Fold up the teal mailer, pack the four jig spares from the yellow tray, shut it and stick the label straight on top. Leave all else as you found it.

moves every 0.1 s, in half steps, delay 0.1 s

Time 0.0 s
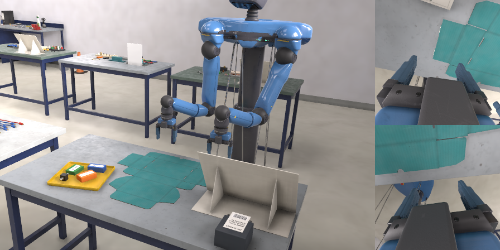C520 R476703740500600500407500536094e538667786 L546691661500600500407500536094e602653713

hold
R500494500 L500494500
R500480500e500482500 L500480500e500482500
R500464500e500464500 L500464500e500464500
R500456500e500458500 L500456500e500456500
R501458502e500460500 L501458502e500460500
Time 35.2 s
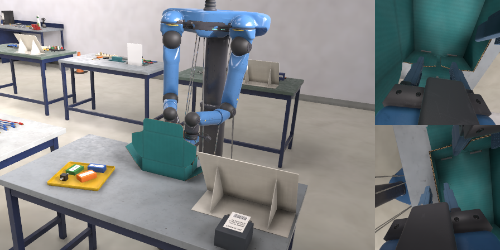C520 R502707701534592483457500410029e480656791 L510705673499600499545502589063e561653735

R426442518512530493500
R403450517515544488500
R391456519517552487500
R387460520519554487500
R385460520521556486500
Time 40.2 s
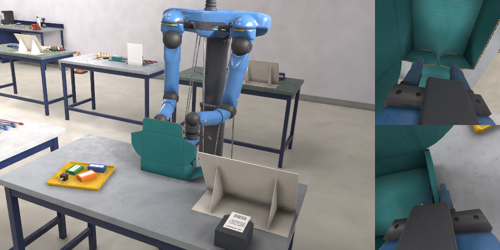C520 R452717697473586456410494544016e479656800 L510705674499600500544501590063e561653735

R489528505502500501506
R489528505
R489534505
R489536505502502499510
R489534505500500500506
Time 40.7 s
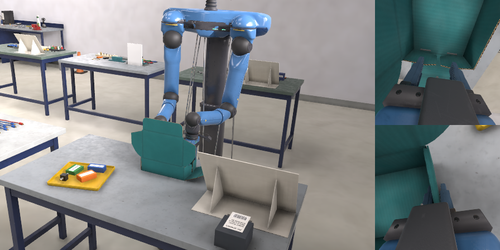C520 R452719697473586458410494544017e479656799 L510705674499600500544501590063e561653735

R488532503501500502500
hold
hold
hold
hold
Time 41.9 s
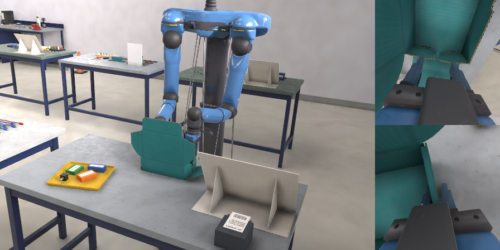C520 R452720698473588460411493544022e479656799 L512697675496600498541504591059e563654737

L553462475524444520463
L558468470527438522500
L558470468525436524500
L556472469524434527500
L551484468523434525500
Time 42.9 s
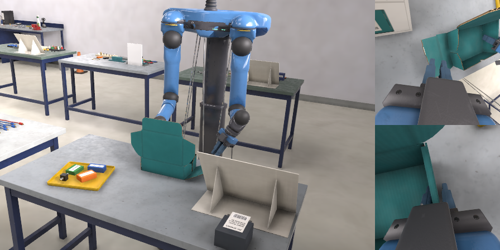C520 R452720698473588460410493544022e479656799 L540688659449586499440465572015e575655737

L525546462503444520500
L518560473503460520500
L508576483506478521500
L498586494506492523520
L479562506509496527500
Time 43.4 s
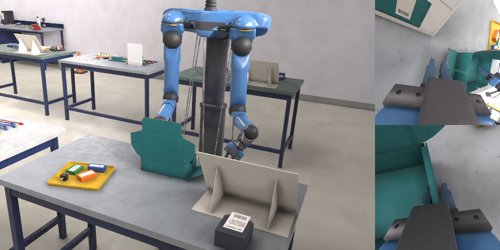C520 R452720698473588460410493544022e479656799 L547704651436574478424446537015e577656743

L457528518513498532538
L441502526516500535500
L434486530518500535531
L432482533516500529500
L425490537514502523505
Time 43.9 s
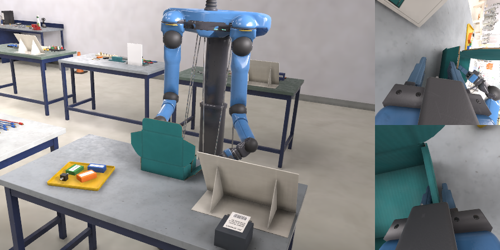C520 R452720697473588460410493544022e479656798 L535706657416552484446420527055e577655742

L429488529508502514500
L439488527504500507500
L447490525501500502500
L450490522497500495503
L453490519494500487500
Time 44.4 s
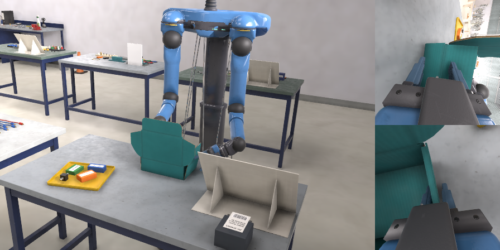C520 R452720698473588460410493544022e479656799 L517703665412545487453415523061e576656748

L457492518491502482500
L462496514487502474500
L464500514483500467500
L472508510481500461500
L479514506480500458497
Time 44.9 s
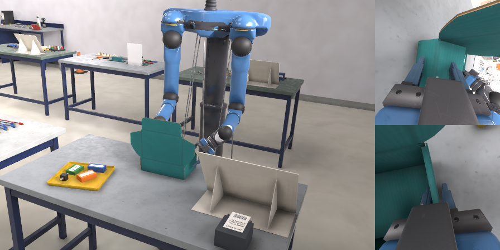C520 R452720698474588460410493543022e479656799 L507702670425563481434432532060e577656756

L482516503480500456500
L486518502480502456495
L490518501479502458500
L496520499480500458490
L497522497481500461500
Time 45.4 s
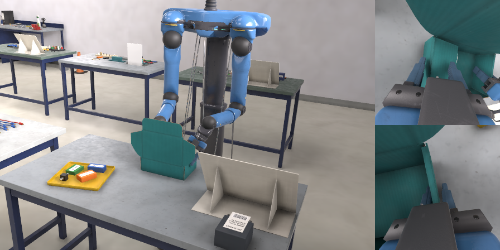C520 R452720698473588460410493544022e479656798 L504705672455582466414471543049e578656756

L498524494485500467487
L502524493489500476500
L502526493494500485490
L506528492497500488490
L506530492498500492490
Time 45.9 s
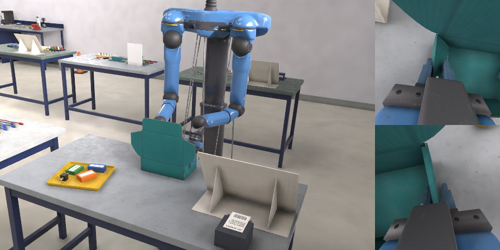C520 R452720697473588460410493544022e479656798 L506710671476586456410498544025e576656753

L508528492498500492490
L511528489497500490500
L513530488497500490500
L515534486497498490493
L515532488500498492496
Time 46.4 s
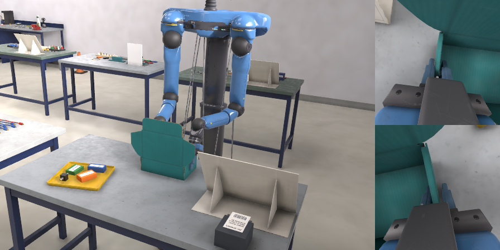C520 R452720698473588460410493544022e479656798 L508713670480586453411504545016e576656753

L517534487
L520538489
L518538489
L516536492
L518534491
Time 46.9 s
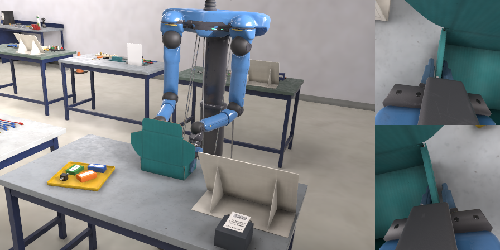C520 R451720698473588460411492545023e479656798 L508718669482586452410506544018e575656752

L518536491501500496505
L518538491501500496510
L518538491501502498506
hold
L518534491499500496500
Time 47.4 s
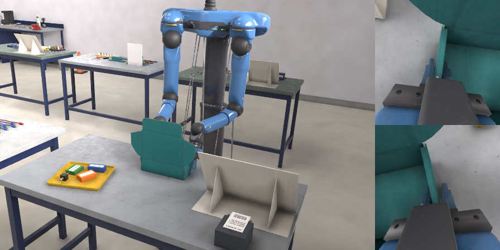C520 R451720698473587460411493545022e479656798 L508719669482586453410505544017e575656751

hold
L512530491
hold
hold
R499508496494498502500 L508516492
R505488495494498500507 L505502495497504505506
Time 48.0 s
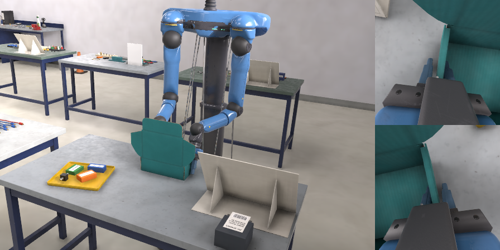C520 R451720698473588460411493545022e479656798 L509720669485587453410507543024e574656751

R506454492491498496500 L501486496498504507500
R505422495491500496517 L498470499498502507500
R502406501495500495500 L497448503498502507500
R495400505497500495500 L497432505500502506500
R469402515497500495500 L498426501502500506500
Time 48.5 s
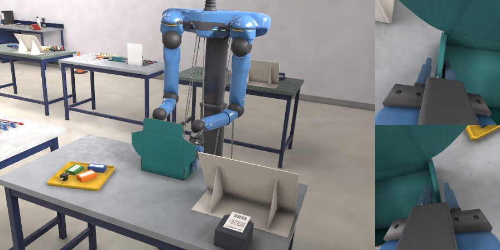C520 R453708696475587457410497544030e480656801 L509715668482587454410505544030e576656753

R443414528499500498530 L501430496503500505510
R426442542501504498500 L514434490
R415472556503510497500 L528434482501500502500
R411498569507516494500 L539438481501502502500
R409512576507518494500 L537442484500508500530
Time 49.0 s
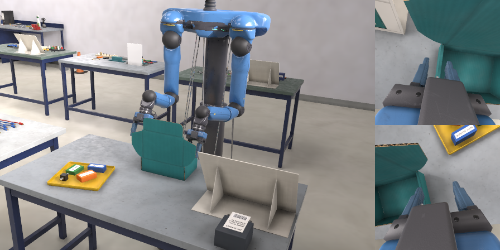C520 R437685706478587457412501548069e480656802 L512693667478587455410500544040e577656753

R407516579507518494500 L521450494498520501500
R407518579509518494500 L503458503499532502500
R405520577509518494500 L493466512499540502500
R405520577509518494500 L486470516497546503500
R405518579509520495500 L484472519499548504500
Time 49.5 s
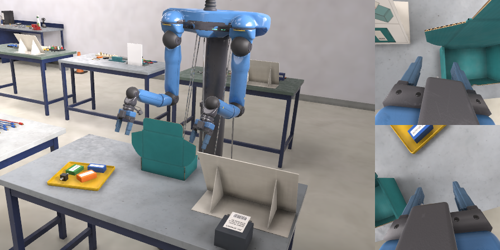C520 R411689727477591466421503561069e480656801 L517679667466586461423499564070e576656753

R407518579507520496500 L485470521499548504500
R405518579507518494500 L485468523497550505500
R405516579509518494500 L485470523499548504500
R407516579509518494500 L487470520499548502500
R407518577509520494500 L487470520499548502500
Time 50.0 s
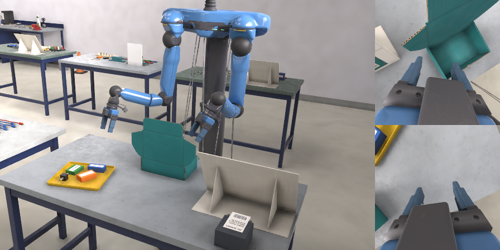C520 R385694749478595477433503574069e468655795 L512671673449583480461498592070e574656749

R405518577509520494500 L487470522499548504500
R405516579509518494500 L490470523499548504500
R408514580507518496500 L490470523497548505500
R414514575507518496500 L491472521495544505500
R446508545 L495482512497526503500
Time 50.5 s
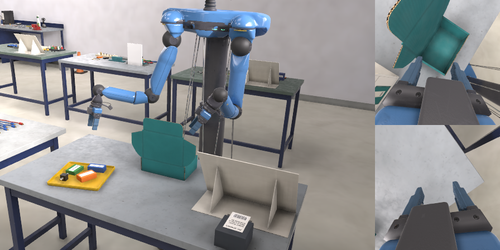C520 R359699770481597487447501585069e448650794 L509662679442581504507500600070e571655740

R481502515502504499500
hold
hold
hold
hold
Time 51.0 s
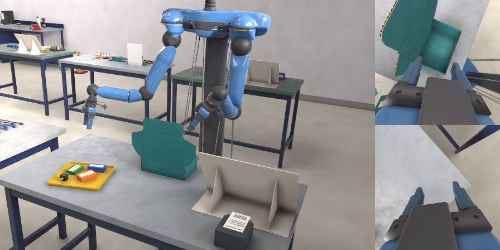C520 R352700776482598490452500588069e441648794 L508660680441580510519502598070e569655737

B500499503
B501494512
L501500502 B502488524
B503483536
B504478547
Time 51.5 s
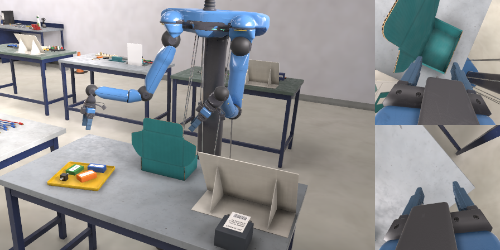C520 R351699769482598489448500586069e439648791 L511660680441580507515502599070e569655739

B505473557
B505470565
B506468570
B507467573
B507466573
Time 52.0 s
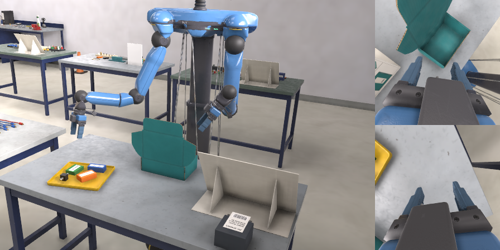C520 R346700731485598485430500572069e427648773 L522660681441580494492502600070e566655752

B506467571
B506469568
L500500500 B505472562
B504475553
B503480543
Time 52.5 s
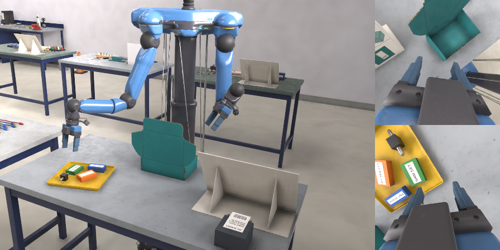C520 R351700686490598482414500551069e419648748 L535660684445581478466502594070e558655765

B503486532
B501491519
B500497507
hold
hold
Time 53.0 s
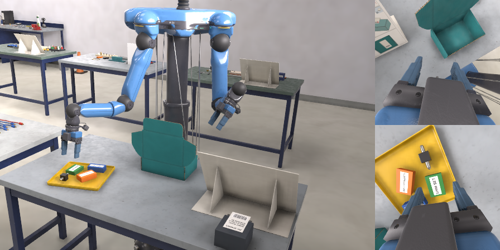C520 R357700669491598481409500541069e418648738 L539660686447581473456502590070e554655769

hold
hold
hold
hold
hold
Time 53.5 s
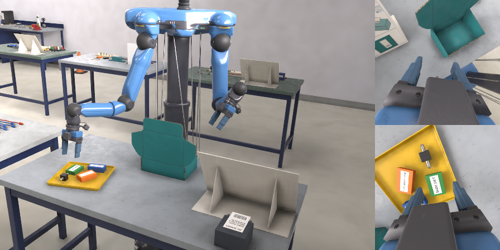C520 R357700670491598481409500541069e418648738 L540660687447580473456502590070e555655769

hold
hold
hold
R507532496500494500500
R514566490500490500500
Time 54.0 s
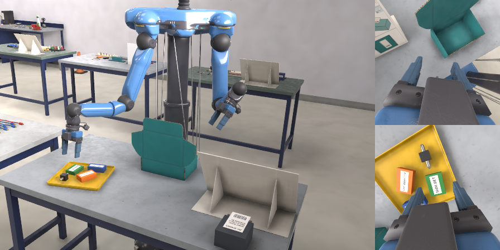C520 R357700670491598481409500541069e418648738 L540660687447580473456502590070e555655769

R512578493
R507572496500496500500
R504554499
R500534500500500500470
R501516502
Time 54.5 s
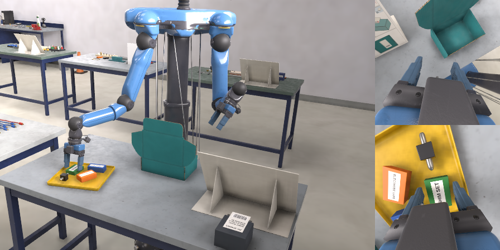C520 R360718668493598481407500536069e418647737 L540660687447580473456502590070e555655769

R501506502
hold
hold
hold
hold
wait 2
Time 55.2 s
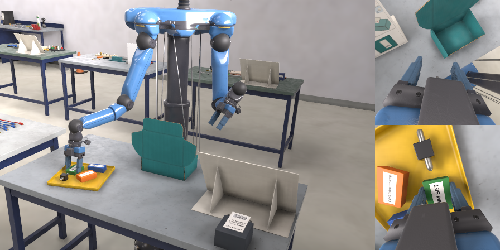C520 R360720668493598481407500536055e418647737 L540660687447580473456502590070e555655769

R502502501
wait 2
R502470501
R503440503
R508418506499506502500
R524414519497514503500
R554432541495532505500
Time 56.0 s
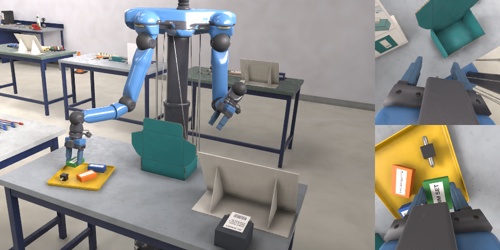C520 R361710669492598481408500538055e420649739 L539660686447581473456502590070e555655769

R583456563494548508500
R598470573492554510500
R601472577492556510500
R604478572494556508500
R608486564494554508500
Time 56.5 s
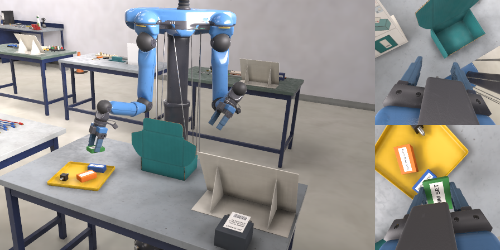C520 R383697686476595482432497573055e442656761 L540660687447581473456502590070e555655769

R612492557494550508500
R615496552494546508500
R618498547494542508500
R620500538495534505500
R617500512498510499500
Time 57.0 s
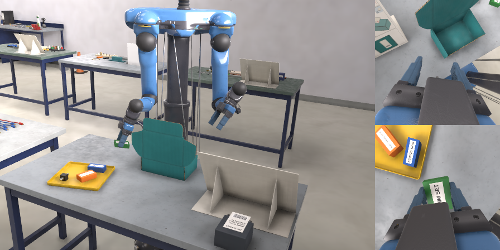C520 R417695703460591492476498597055e447654785 L540660687447580473456502590070e555655769

R615502482502482493500
R615502459506458490500
R616502444507444488500
R617502442509440487500
R617500442509438487500
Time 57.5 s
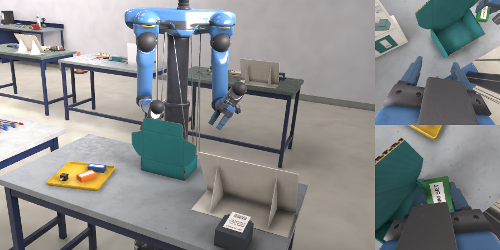C520 R449696695469594485448497585055e440655780 L540660687447581473456502590070e555655769

R618500444507438488500
R616502444507440486500
R598514449507448488500
R575532455506460490500
R536556465502476493500
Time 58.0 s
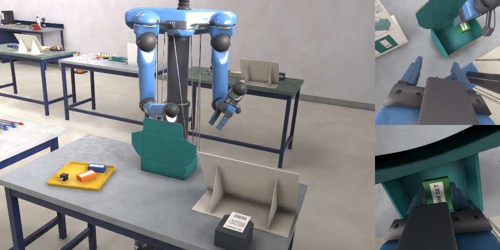C520 R478699681488597481412499547055e446656762 L540660687447580473456502590070e555655769

R505574474
R494568485
R496552493
R499542498
R502536499500500500510
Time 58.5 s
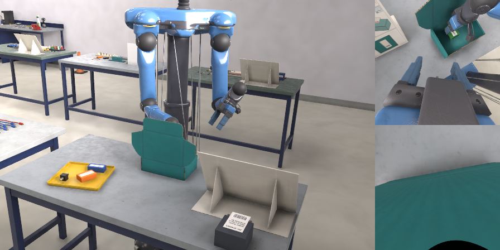C520 R480717676492598481409500541055e448656758 L540660687447581473456502590070e555655769

R502522499500500500508
hold
hold
hold
hold
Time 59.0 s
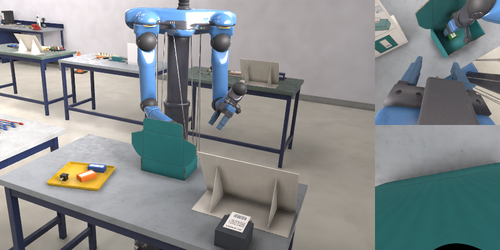C520 R480721676492598481409500541063e449656758 L540660687447580473456502590070e555655769

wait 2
R501464502
R502426506
R506404515
R503398526501504502480
R469424537497520505500
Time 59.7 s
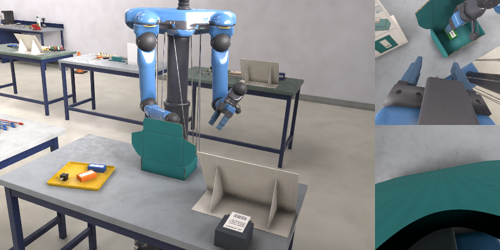C520 R481707677492598481409501541063e448656759 L540660687447580473456502590070e555655769

R429456546496540507500
R400480551494554510500
R384494556493562512500
R377500560491564515500
R378500562491564515500
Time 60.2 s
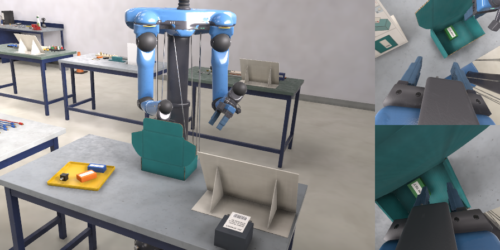C520 R461696690478596482431498572043e442656772 L540660687447580473456502590070e555655769

R380498561491564513500
R379498557491560513500
R378494541486542516500
R377490520484518519500
R379490497497492521500
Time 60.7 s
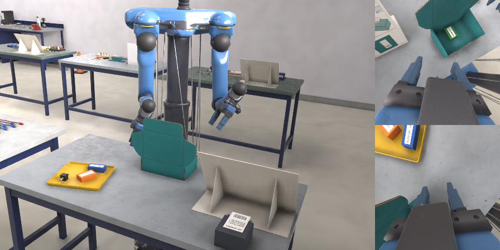C520 R427695704459591489478502598043e442653789 L540660687447580473456502590070e555655769

R384490477512472522500
R394498460517462510500
R404506449518458497500
R411512439509456485500
R419514428498456478500
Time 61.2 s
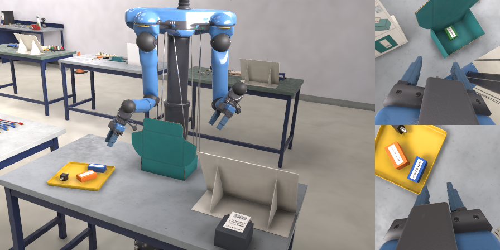C520 R397694697455588485455492589043e450655780 L540660687447580473456502590070e555655769

R421512420496458485500
R423510413498460494500
R424512409499462498500
R425512406500462500500
R426512408500462500500
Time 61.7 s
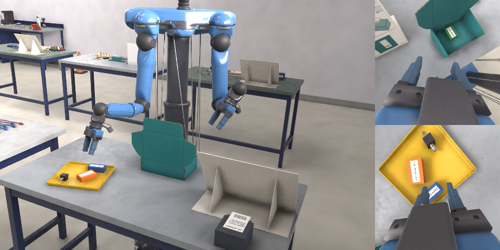C520 R375698674475592471424500564043e437655755 L540660687447580473456502590070e555655769

R426512410500462500500
R427512412500464500500
R432510417499466498500
R455504448500478500500
R485500483500492500500
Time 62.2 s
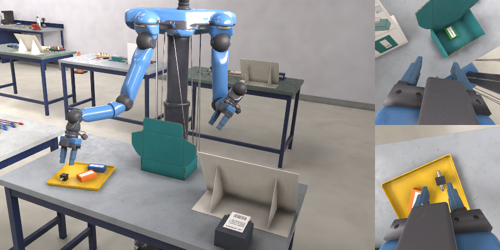C520 R356702649488593465406500534043e415644731 L540660687447580473456502590070e555655769

hold
hold
hold
hold
R498502499
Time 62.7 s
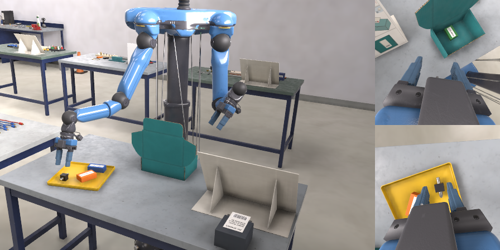C520 R354702647489593464405500531043e413642728 L540660687447580473456502590070e555655769

R497502497
hold
hold
hold
R502528501500498500500
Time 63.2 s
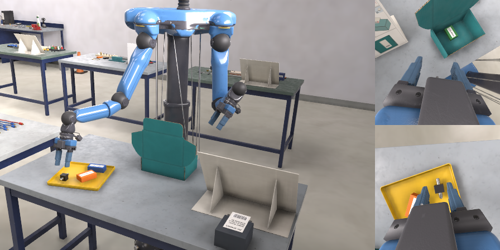C520 R354703646489593464405500531043e412641728 L540660687447581473456502590070e555655769

R500558500500494500500
R498564499500494500500
R498558499501496502500
R501544502
R501526502498500501470
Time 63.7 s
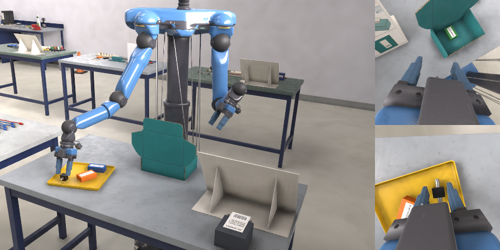C520 R354716646490593464404500527043e410639725 L540660687447580473456502590070e555655769

R501512502
R500504500500500500500
R500502500
hold
hold
